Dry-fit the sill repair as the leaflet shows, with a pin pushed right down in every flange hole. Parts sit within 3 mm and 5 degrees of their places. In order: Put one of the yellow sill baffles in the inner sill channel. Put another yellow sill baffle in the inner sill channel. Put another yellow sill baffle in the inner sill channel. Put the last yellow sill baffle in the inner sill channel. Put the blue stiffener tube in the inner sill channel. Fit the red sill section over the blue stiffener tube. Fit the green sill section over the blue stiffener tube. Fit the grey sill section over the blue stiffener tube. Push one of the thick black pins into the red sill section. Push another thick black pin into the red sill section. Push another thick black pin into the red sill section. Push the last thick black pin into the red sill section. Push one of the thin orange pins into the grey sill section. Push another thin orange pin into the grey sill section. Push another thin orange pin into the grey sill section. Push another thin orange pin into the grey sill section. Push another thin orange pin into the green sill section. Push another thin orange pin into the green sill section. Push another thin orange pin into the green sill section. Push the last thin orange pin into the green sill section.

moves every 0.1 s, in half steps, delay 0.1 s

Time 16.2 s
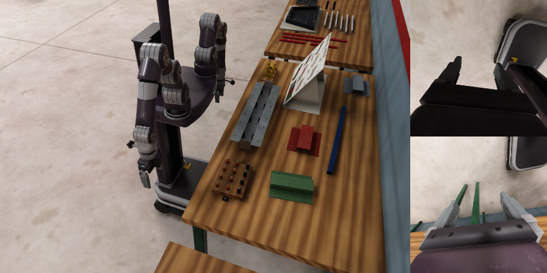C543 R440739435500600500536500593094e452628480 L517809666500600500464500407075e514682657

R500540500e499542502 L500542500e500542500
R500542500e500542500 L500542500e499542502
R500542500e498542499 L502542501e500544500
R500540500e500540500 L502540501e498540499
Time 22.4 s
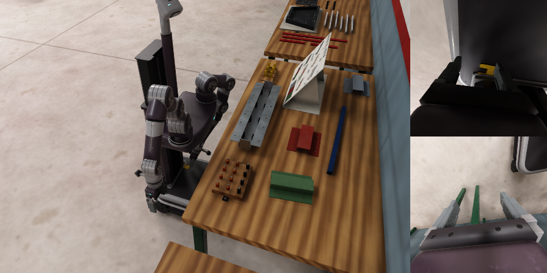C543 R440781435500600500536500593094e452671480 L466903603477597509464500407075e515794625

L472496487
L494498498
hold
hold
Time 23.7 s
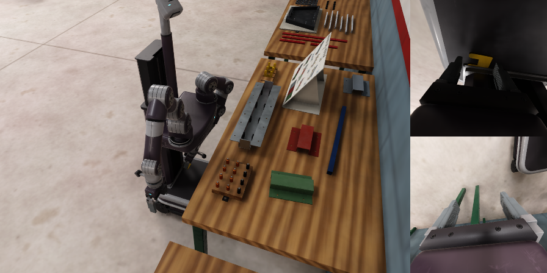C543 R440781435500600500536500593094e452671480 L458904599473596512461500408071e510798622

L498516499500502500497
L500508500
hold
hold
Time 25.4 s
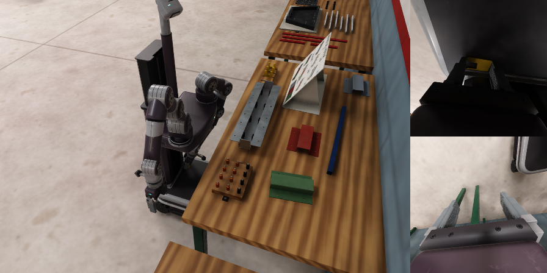C543 R440781435500600500536500593094e452671480 L458906599473596512461501408055e509799621

hold
L509500508
L518500513
L523500519
L525498520
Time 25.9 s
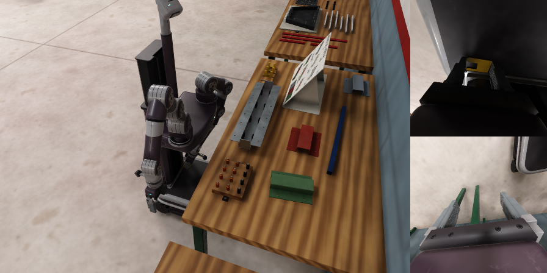C543 R440781435500600500536500593094e452671480 L461906601474596512461501408055e511798623

L527498522
L527500524
L527500524499500502497
L527500522499500502496
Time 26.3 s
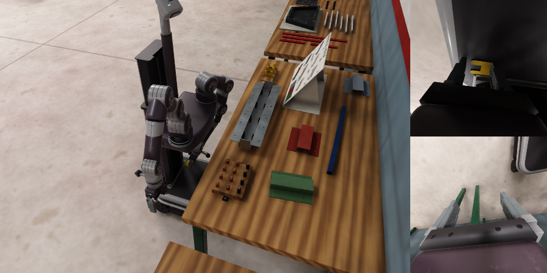C543 R440781435500600500536500593094e452671480 L467906606473596512461500408052e515796627

L527500522
L525500520500500500497
L513500513
L504500505500500500497
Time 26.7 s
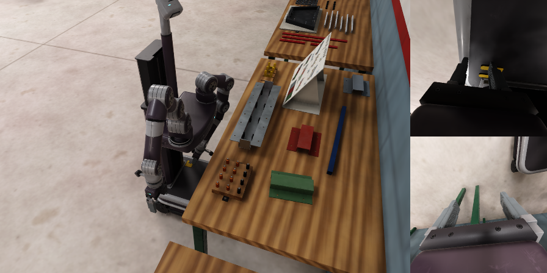C543 R440781435500600500536500593094e452671480 L472906610473596512461500408047e518795629

L500500500
L500500500500500500497
hold
L500498500500500500497
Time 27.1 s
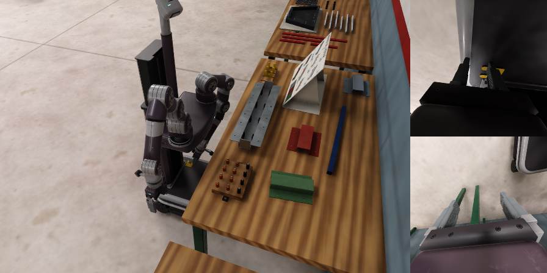C543 R440781435500600500536500593094e452671480 L472906610473596512461500408041e518795629

hold
L500500500500500500497
hold
L500500500500500500497
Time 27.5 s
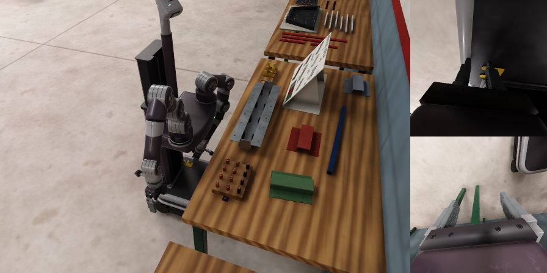C543 R440781435500600500536500593094e452671480 L472906610473596512461500408035e518795629

hold
L502500501500500500497
hold
L500498500500500500497
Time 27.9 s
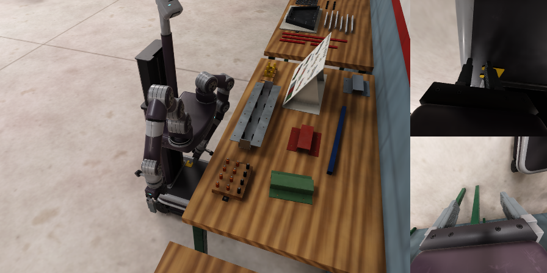C543 R440781435500600500536500593094e452671480 L472906610473596512461500408029e518795629

hold
L500500500500500500497
hold
L500500500500500500497
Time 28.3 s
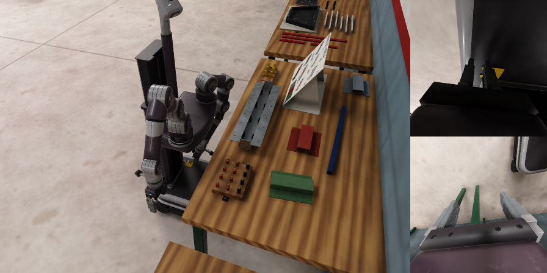C543 R440781435500600500536500593094e452671480 L472906610473596512461500408023e518795629

hold
L500498500500500500497
hold
L502500501500500500497
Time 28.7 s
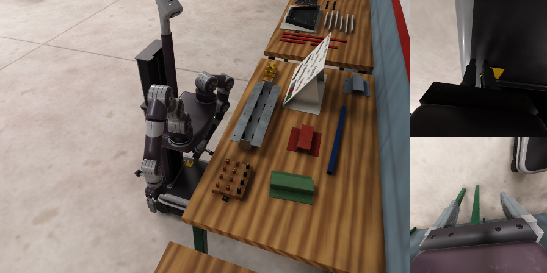C543 R440781435500600500536500593094e452671480 L472906610473596512461500408017e518795629

hold
L499500502499500502497
hold
L500500500500500500497
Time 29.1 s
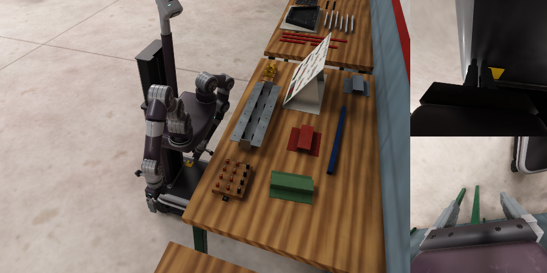C543 R440781435500600500536500593094e452671480 L472906610473595512461500408011e518795629

hold
L500498500500500500535
L502490501
L498484499498500499540
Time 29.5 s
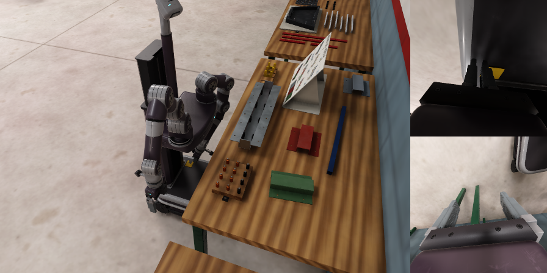C543 R440781435500600500536500593094e452671480 L472905610473596512461500408041e518794630

L482488487498496496527
L466492476497492493500
Re500500500 L457496471e488518471
L458502473e477522483
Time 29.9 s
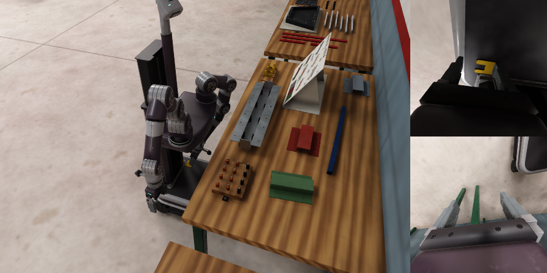C543 R440781435500600500536500593094e452671480 L467904607476597509464500407068e519794625

L473506483e480516490
Re501500503 L490508494500500500497e492510495
L500510500
L500508500
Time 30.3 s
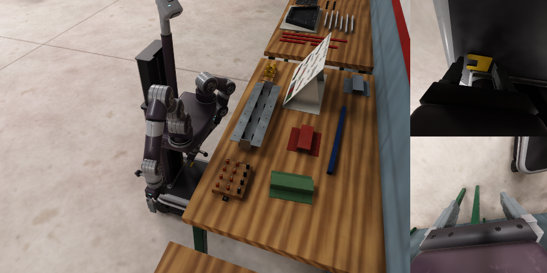C543 R440781435500600500536500593094e452672481 L462905604476597510464500407065e515798622

L502506501
hold
hold
L500498500500500500497
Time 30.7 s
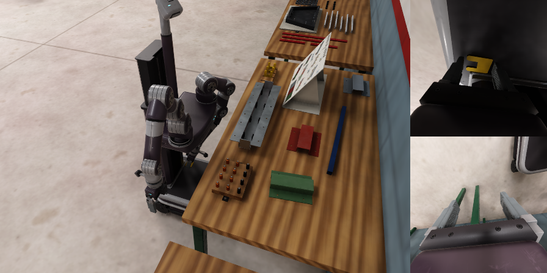C543 R440781435500600500536500593094e452672481 L462906604476597510464500407065e515798622

L500498500500500500497
hold
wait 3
L502500501500500500497
L502500501500500500496
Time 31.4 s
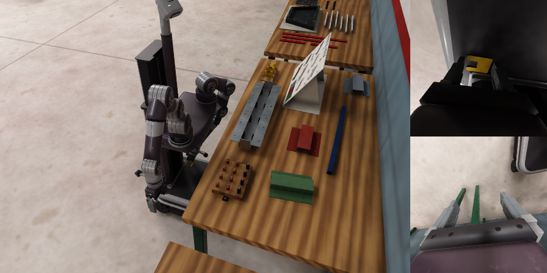C543 R440781435500600500536500593094e452672481 L462906604476597510464500407062e515798622

hold
L500500500500500500497
hold
L500500500500500500497
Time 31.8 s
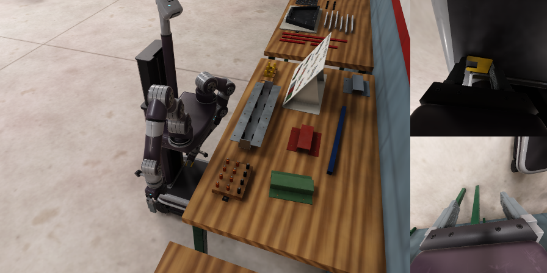C543 R440781435500600500536500593094e452672481 L462906604476597510464500407055e515798622

hold
hold
L502498501499500502496
L507498504499500502509
L510500506
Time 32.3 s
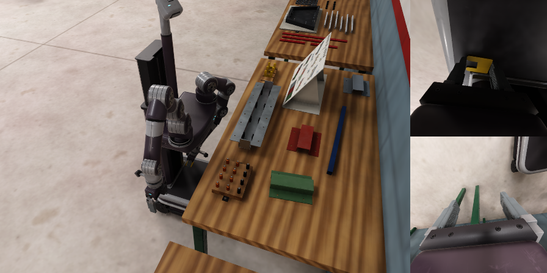C543 R440781435500600500536500593094e452672481 L463906604475596509464500407054e516798623

L512500507
L512500507
L510500506
L510500506
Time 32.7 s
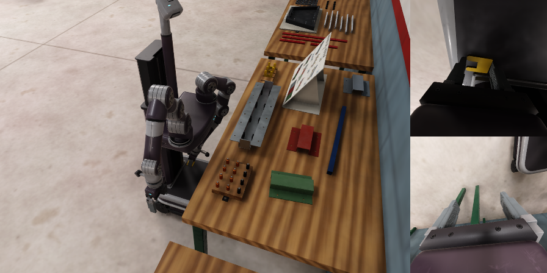C543 R440781435500600500536500593094e452672481 L465906605475596509464500407055e517798623

L510500506
L510500506
L510498506
L510498506
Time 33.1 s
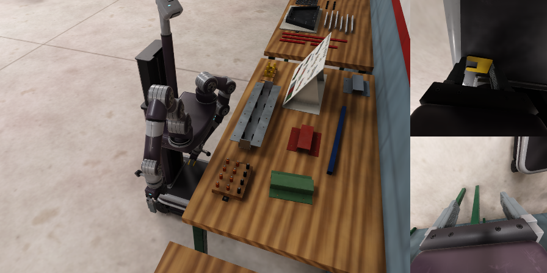C543 R440781435500600500536500593094e452672481 L467906607475596509464500407055e518797624

L510500506
L512500507
L511500509
L509500508
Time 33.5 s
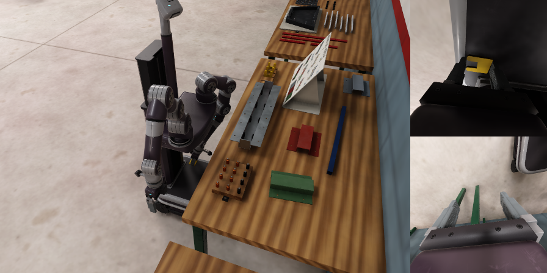C543 R440781435500600500536500593094e452672481 L470906608475596509464500407055e520796625

L510500506
L510498506
L510500506
L510500506
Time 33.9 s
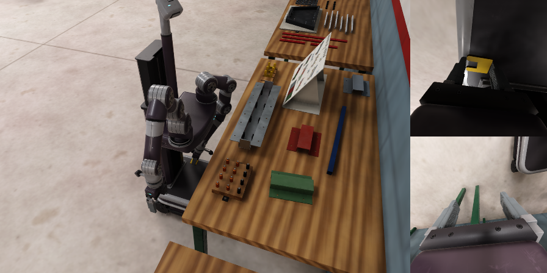C543 R440781435500600500536500593094e452672481 L472906609475596509464500407055e521795626

L510500506
L510498506
L512498507
L512500507
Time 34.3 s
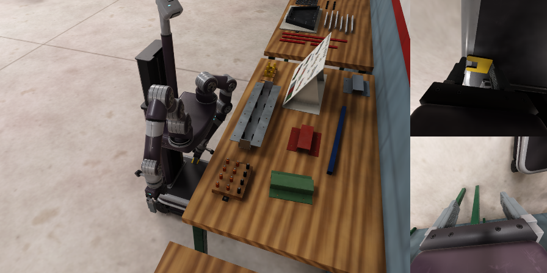C543 R440781435500600500536500593094e452672481 L474906611475596509464500407055e522795627

L510500506
L510500506
L510500506
L512500507
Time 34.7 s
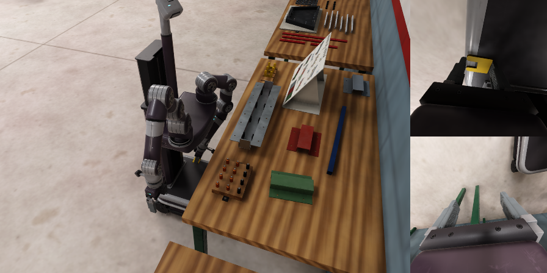C543 R440781435500600500536500593094e452672481 L476906612475596509464500407055e524794628

L511500509
L509500508
L510500506
L510498506e510494492
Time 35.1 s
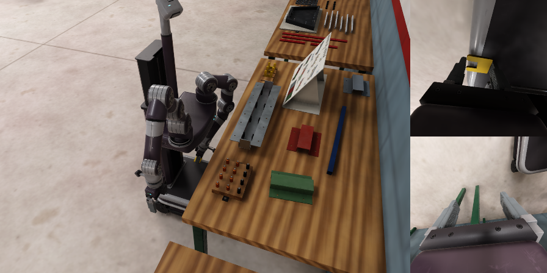C543 R440781435500600500536500593094e452672481 L478906614475596509464500407055e526793627

L510498506e512496489
L510500506e514496481
L510500506e520496465
L513500506e512496489
